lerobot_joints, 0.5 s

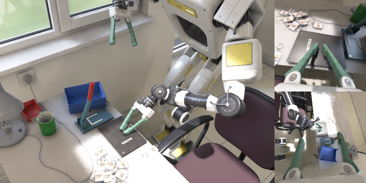R joints 116 29 -55 129 -82 -7 -91, 499 -13 374, 30 61 -73, 92 1 38, 124. L joints 70 36 -87 108 39 -66 -130, 636 184 32, 82 0 -57, 0 -100 0, 14. Torso joints 396. Camera 1147 889 1044, -48 -58 -66, -79 61 3
{"right_j1.pos": 116.2, "right_j2.pos": 29.1, "right_j3.pos": -55.3, "right_j4.pos": 129.3, "right_j5.pos": -82.3, "right_j6.pos": -7.5, "right_j7.pos": -90.6, "right_grip.pos": 100, "left_j1.pos": 69.6, "left_j2.pos": 35.9, "left_j3.pos": -86.8, "left_j4.pos": 107.5, "left_j5.pos": 39.3, "left_j6.pos": -66.0, "left_j7.pos": -129.6, "left_grip.pos": 11, "t1.pos": 396.0}

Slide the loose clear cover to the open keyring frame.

{"right_j1.pos": 116.2, "right_j2.pos": 29.1, "right_j3.pos": -55.3, "right_j4.pos": 129.2, "right_j5.pos": -82.2, "right_j6.pos": -7.5, "right_j7.pos": -90.7, "right_grip.pos": 100, "left_j1.pos": 68.2, "left_j2.pos": 34.2, "left_j3.pos": -77.3, "left_j4.pos": 102.0, "left_j5.pos": 24.5, "left_j6.pos": -63.1, "left_j7.pos": -122.9, "left_grip.pos": 11, "t1.pos": 395.9}
